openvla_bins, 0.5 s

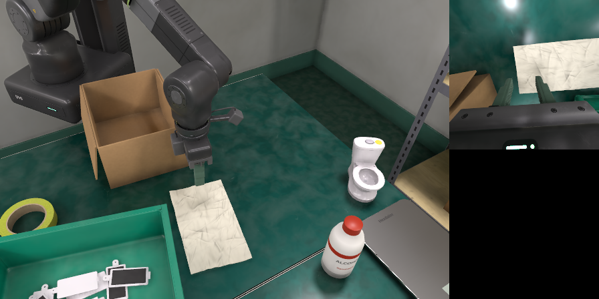R -62 50 830, 0 72 70, 29 66 -69, 42. Camera 1434, 0 -72 -70

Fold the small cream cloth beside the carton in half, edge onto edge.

128 159 150 128 128 128 97
